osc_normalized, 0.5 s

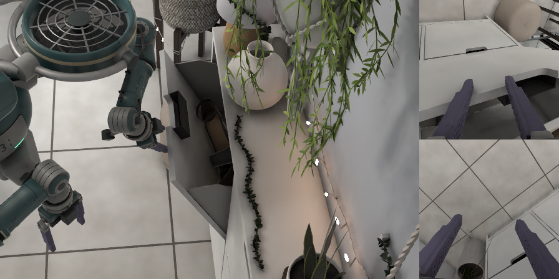R 291 -9 845, 0 0 -100, 0 100 0, 80. L 278 340 839, 1 54 -84, -77 54 34, 47. Camera 973 -413 2197, -35 49 -80, 78 63 4

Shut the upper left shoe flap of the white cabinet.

[0.000, 0.000, 0.000, 0.000, 0.000, 0.000, -1.00, 0.311, 0.307, 0.133, 0.168, -0.172, -0.007, -0.19]
